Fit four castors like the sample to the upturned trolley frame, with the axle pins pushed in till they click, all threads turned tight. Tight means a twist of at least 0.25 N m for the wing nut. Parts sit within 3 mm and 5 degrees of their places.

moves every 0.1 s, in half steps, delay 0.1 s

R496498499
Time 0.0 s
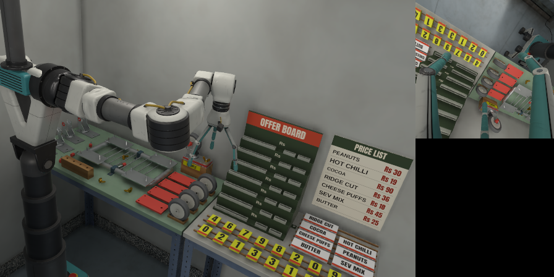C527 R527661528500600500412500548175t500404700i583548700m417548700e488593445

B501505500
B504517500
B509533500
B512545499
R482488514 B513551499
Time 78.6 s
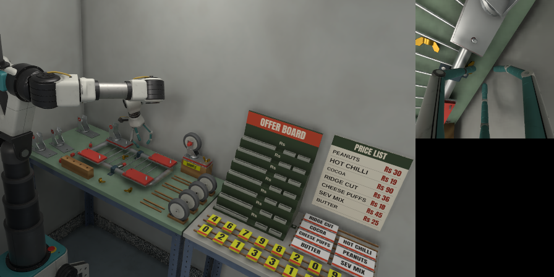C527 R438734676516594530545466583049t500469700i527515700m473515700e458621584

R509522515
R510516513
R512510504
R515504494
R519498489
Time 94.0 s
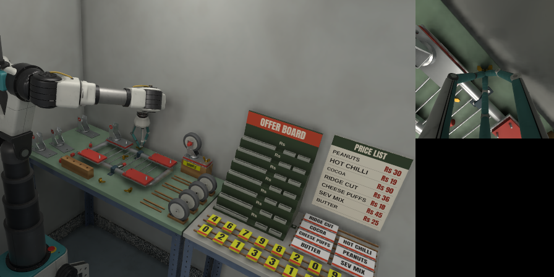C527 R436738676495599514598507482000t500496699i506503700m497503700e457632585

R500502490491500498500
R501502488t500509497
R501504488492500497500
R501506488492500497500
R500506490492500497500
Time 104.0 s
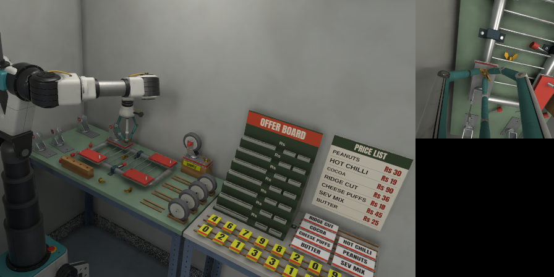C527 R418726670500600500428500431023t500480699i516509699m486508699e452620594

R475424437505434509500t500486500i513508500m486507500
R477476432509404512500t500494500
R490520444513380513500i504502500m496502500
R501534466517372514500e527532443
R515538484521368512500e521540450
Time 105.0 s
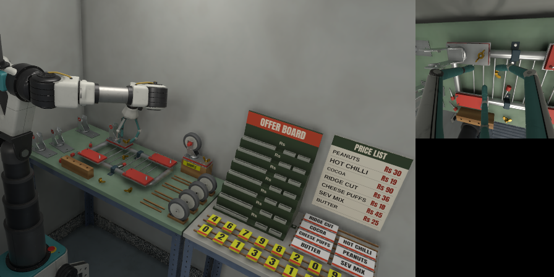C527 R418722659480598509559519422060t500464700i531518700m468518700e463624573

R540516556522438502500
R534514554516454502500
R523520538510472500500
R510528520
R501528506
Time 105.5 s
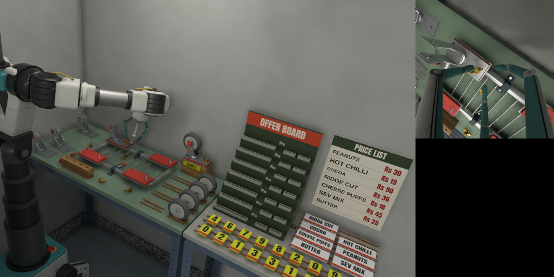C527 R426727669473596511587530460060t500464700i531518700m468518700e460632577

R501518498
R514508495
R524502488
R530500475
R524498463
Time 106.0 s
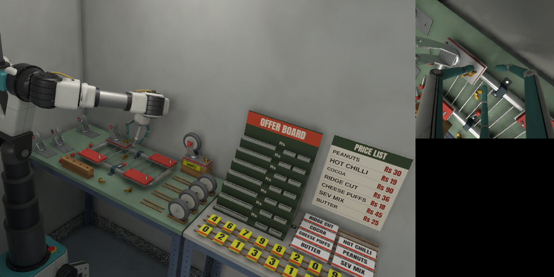C527 R428731670473596512588529462060t500464700i531518700m468518700e460634577

R504498452
R484498452t500504499e515488461
R463498463t500504499
R449500478
R445498502500498500500
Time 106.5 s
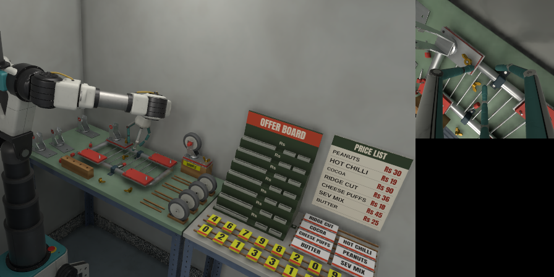C527 R430731663473596512587529461060t500464699i531518700m468518700e463632570

R452498523
R468498541t500496501
R485498552t500494501
R507496549t500493501
R529496541t500494501
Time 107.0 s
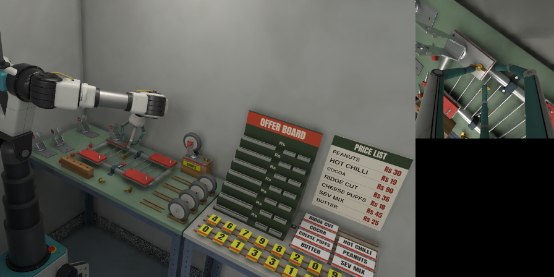C527 R422731666473596511588530462057t500467699i531518700m468518700e461633575

R545496520t500497501
R550498498
R541498476t500502500
R529498459t500504499
R507498449t500506499
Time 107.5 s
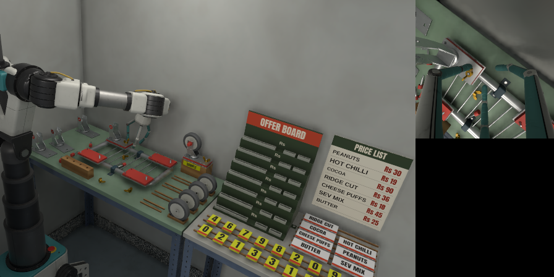C527 R430731670473596512588530462064t500458701i531518700m468518700e460634577

R488498447t500507499
R466498459t500507499
R453500473
R444500497
R445498518
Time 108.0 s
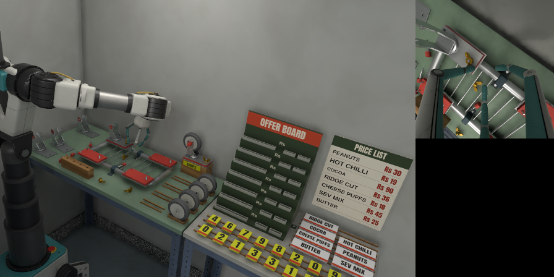C527 R428731661473596512587530462057t500467699i531518700m468518700e463633569

R460498538t500497500
R479498550t500494501e481502546
R505498549t500492501
R525496543t500493501
R542496525
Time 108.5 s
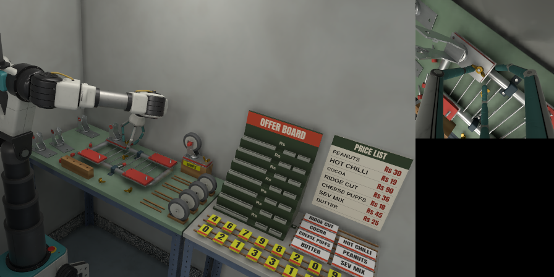C527 R422732668473596512588530462059t500465699i531518700m468518700e460634577

R548498504
R543498480
R532498462t500503500
R514498450t500505500
R492498448t500507499
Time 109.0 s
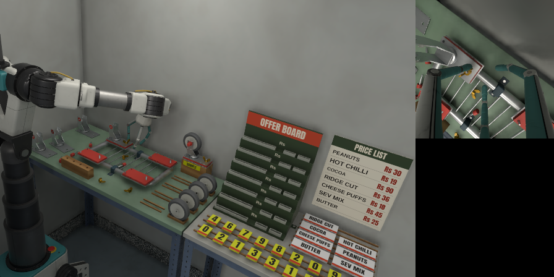C527 R431732669473596512588530462064t500458700i531518700m468518700e461634575

R469498455t500507499
R453498469t500505499
R443500491
R446498514
R459498534t500497501
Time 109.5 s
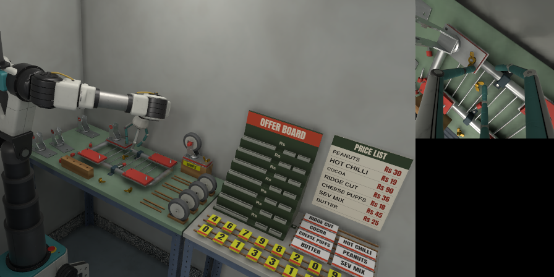C527 R427732661473596512587530461057t500468699i531518700m468518700e463633570

R476498547t500494501
R497498549t500492502
R518498545t500493501
R538498530t500495501
R548498510
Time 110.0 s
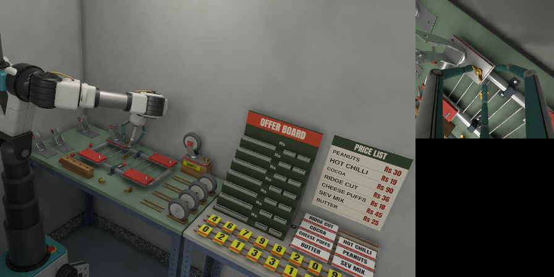C527 R423732669473596511588530462061t500462700i531518700m468518700e459634578

R545498484t500501500
R537498466t500504499
R517498452t500505499e519488456
R498498448t500506499e518490458
R476498453t500507499
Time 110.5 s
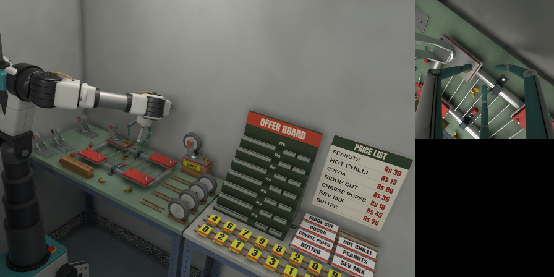C527 R431732667473596512588530462063t500459700i531518700m468518700e461634574

R456498466
R449498488t500503500
R448498508
R462498516t500497500
R476494512
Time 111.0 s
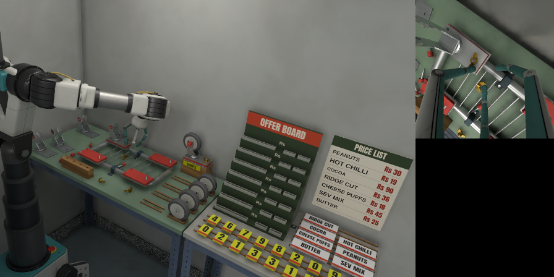C527 R425732662473596512587530462056t500470699i531518700m468518700e463633571

R486476505t500492501
R492456501t500490502
R493454502t500489502
Rt500491501
Rt500499500
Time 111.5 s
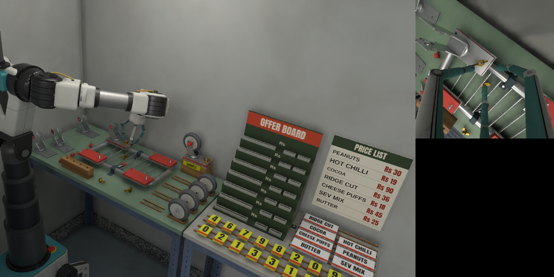C527 R423727663473596512588530462061t500462700i531518700m468518700e462631572

Rt500503500
Rt500504500
hold
R496492502501488496500t500505500i495497500m505497500
R492482507504466488500t500510500i490494500m510495500
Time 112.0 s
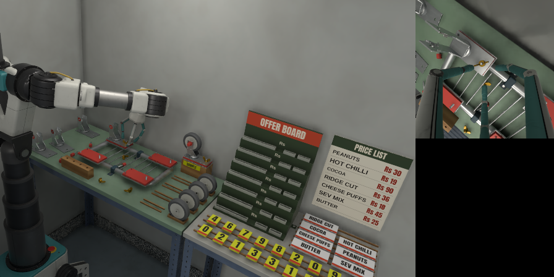C527 R423726663473596512588530462060t500463700i531518700m468518700e462631572

R486478512509438479500t500513500i489494500m511494500
R482482516511414473500t500512500i490494500m510494500e484478546
R481492518509396469500t500505499i494497499m506497499e478478557
R481498521507390468500t500502500i499499500m501499500e474480563
R480500520502386468500t500503499i498499499m502499499e468486567
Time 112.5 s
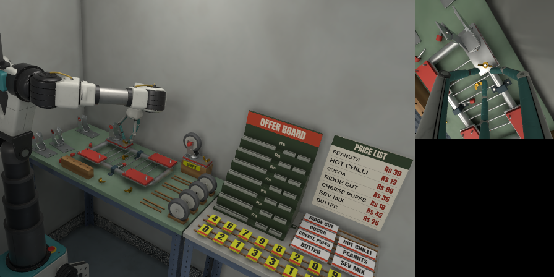C527 R421723665483598507598517506027t500479700i517510699m483510699e460627579

R480500520498386470500t500508498i493496498m507496498e465482567
R482500516496406476500t500501500i499499500m501499500e470486555
R488500509497442485500i502501501m498501501e482494529
R495496503e493498512
hold
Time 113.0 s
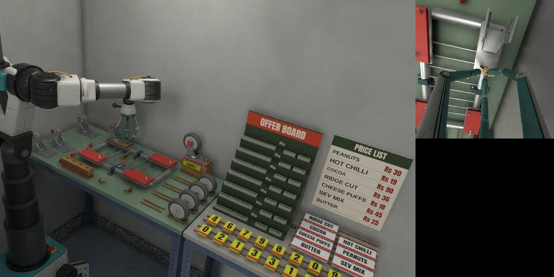C527 R419724669499600500570500571022t500482699i515508699m485509699e454624591

hold
hold
R497518498500490500500
R497534498
R497534498500524500500
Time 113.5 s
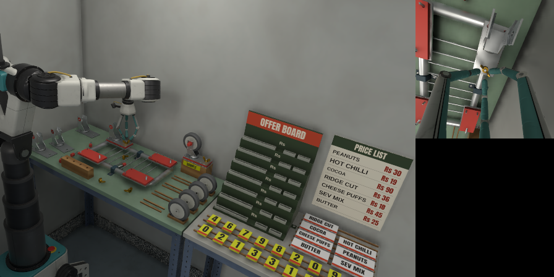C527 R419725669500600500567500574024t500482699i516509699m484509699e454624592

R497518498500572500500
R497502498500608500500
R497498495500622500500
R497498495500626500500
R494498495501628498500
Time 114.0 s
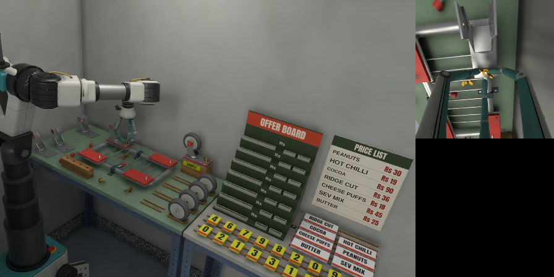C527 R419729668500600499594500535025t500481699i516509699m484509699e453627592

R492498497501628498500e501496498
R491496498501628498500
R492496501500626500500
R490496503500622500500
R493496502500600500500i498501500
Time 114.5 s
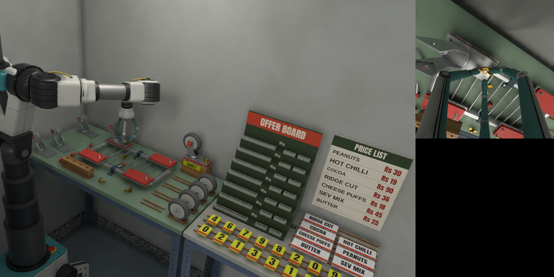C527 R418729667500600500584500445025t500481700i518509699m484509699e453626592

R496498505501574498500
R499498504501554498500
R500498503501546498500i495502499
R500496503500544500500t500499500i494502499
R502498504500544500500i493502499
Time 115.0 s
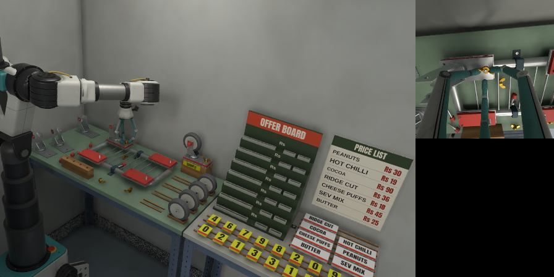C527 R416729668500600500542500409027t500482699i521509700m484509699e453627592

R503498502500544500500t500498500i491502499
R503498502500544497500i490502499
R503496502500544497500i489502498
R503496502500546500500t500498501i488503498
R503498502500546500500i487503498e500496500
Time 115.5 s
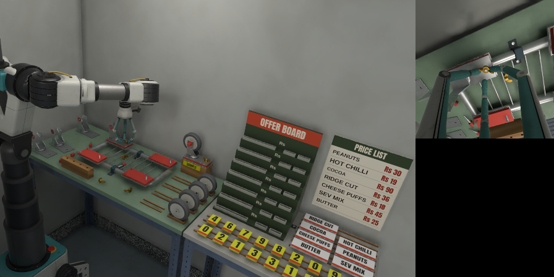C527 R415729668500600500513500401027t500482699i522508700m484509699e453627593

R506498502500546500500t500497501i485504497
R504498501500544500500i484504497
R507498501500546500500i483504496
R507498501500546500500i481504496
R508498499500544497500t500496501i479505496
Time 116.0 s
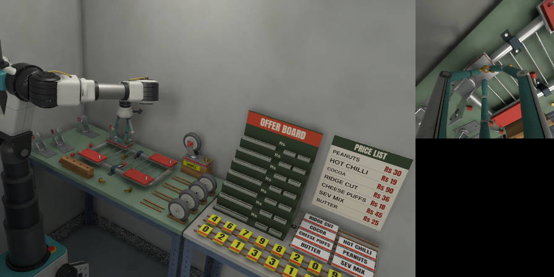C527 R415729669499600500482500402028t500482699i523508701m484509699e452627593

R507498498500532497500i478505495
Ri476506495
Rt500495500i475506494
R508498493500506500500t500495501i473506494
Rt500494501i472507493
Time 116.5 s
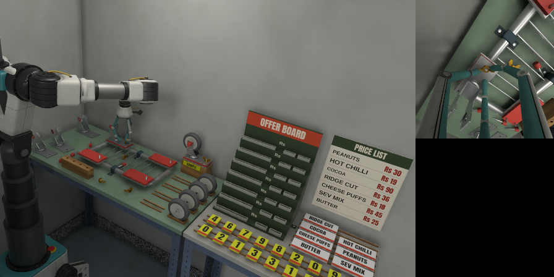C527 R415729670500600500464500407028t500483699i524508701m484509699e452627594

Ri471507493
R508498496500510500500t500494501i470507492
R508498496498520499500i469508492
R507498498498530499500i468508491
R507498498498536499500i467508491
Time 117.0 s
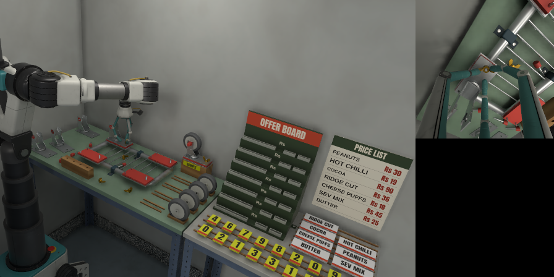C527 R415729670500600500462500408028t500482699i523508700m484509699e452627593

R507498498500538500500t500493502i465508491
R507498495500540500500i465508490
R507498495500534500500i463509490
Rt500492501i462509489
Ri461509489
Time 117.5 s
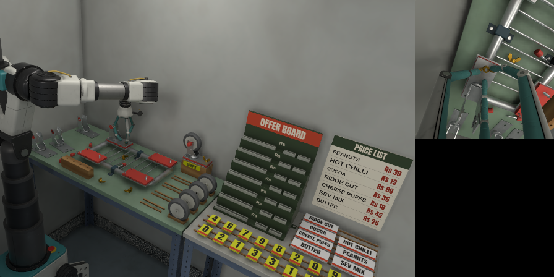C527 R415729671500600500442500419028t500482700i523508700m484509699e452627594

Ri459509488
Ri458510488
Ri457510487
R506498492500502500500t500491502i456511487
R507498491500470500500i455511486
R507498491500434500500i454510486
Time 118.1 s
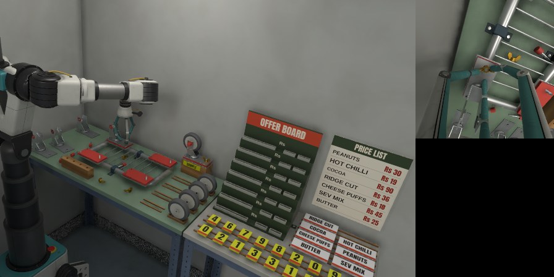C527 R415729671500600500440500420028t500482699i523508700m484509699e452627594

R507498491500404500500
R506494492500398500500i458507485e504494495
R497472495500426500500
R492450497t500495501i469505487
R489450501500488500500t500498500i476499489
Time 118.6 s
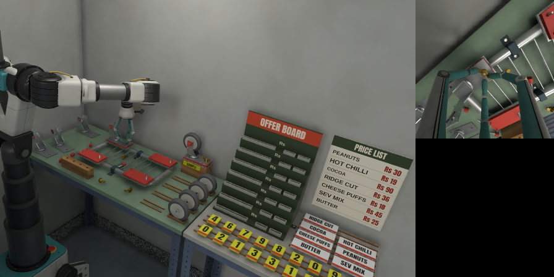C527 R418729669500600500495500400028t500476701i503518697m484509699e453626592

R493470499t500505499i514493505
Rt500507499i528489510
Ri528493509
Ri518497505
hold
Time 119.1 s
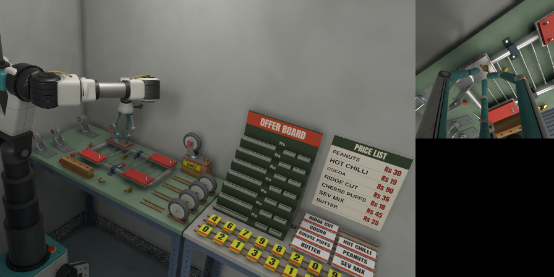C527 R416723669500600500500500400022t500480700i508510697m483509699e453623592

R498480499
R498448499
R492410504t500495499i505503500m496503500
R477380510t500489500i510506500m491506500
R447394529t500485500i514508500m487508500
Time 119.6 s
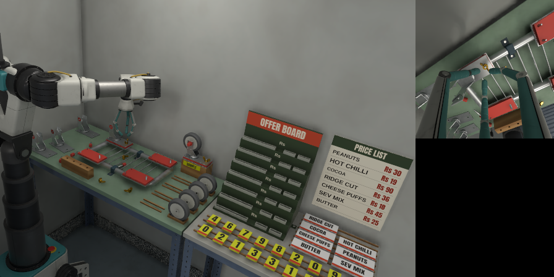C527 R417716669500600500500500400028t500479700i517510699m482510699e454620591

R406440556t500489500m490506500
R375490575
R357516586e404514613
R351520589e392514609
R353520588
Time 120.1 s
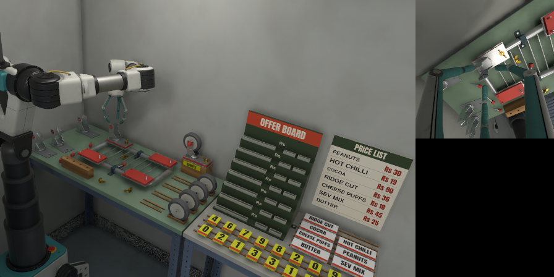C527 R398705681500600500500500400059t500464699i531518699m469518699e443616606

R354520586
R354526586
R357524586
R357522586503502500500
R375524572
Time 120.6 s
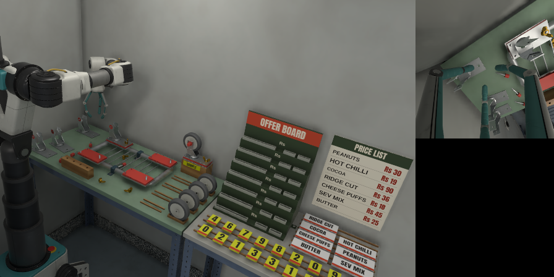C527 R368710700500600499500499400060t500463699i531518699m469518699e415621627

R403530553
R441528533
R473518515
hold
R498500499
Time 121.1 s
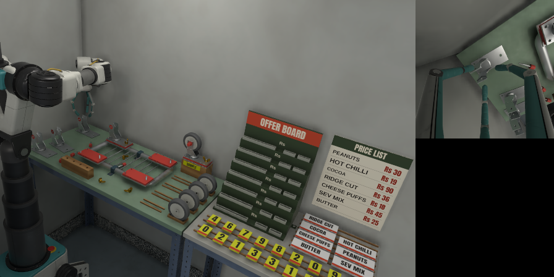C527 R349716711500600500499500400060t500463699i531518699m469518699e392627634

R500498497500500500500
hold
R498498499
hold
hold
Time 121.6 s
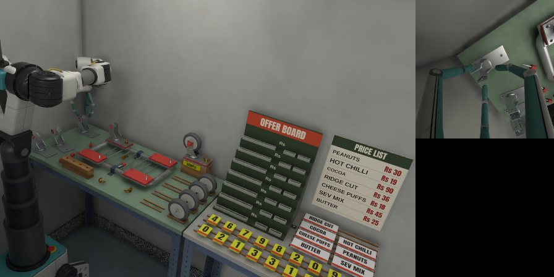C527 R349716711500600500499500400060t500463699i531518699m469518699e392627634

R498504493
R497512490
R497520490
R498528493
R498544496
R497560498
